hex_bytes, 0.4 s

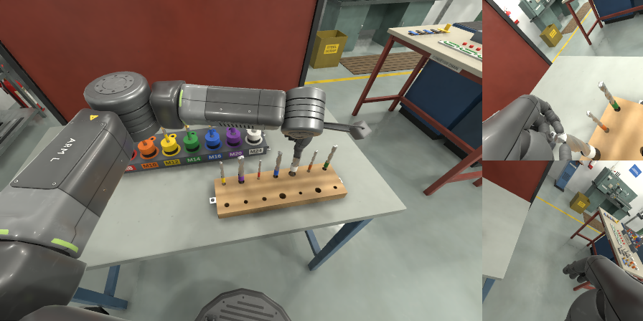R 554 171 137, 0 100 0, 18 0 98, 96, tips 15 -12 123, 21 106 124, 4 106 125, -13 107 122, -28 104 102. L 153 390 381, 1 100 4, -33 5 -94, 7, tips 18 -31 107, 18 -61 108, 7 -44 68, -10 -41 61, -21 -40 55. Base. Head 11 46. Camera 525, -1 75 66, 100 1 0

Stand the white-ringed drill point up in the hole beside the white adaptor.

7FF7F87FE8008008000008008008008008008008008008008008008008008008007116B75F2800800800FFF8008008008008008008007FF7D08027F47CC7F67F77DD800800800800800
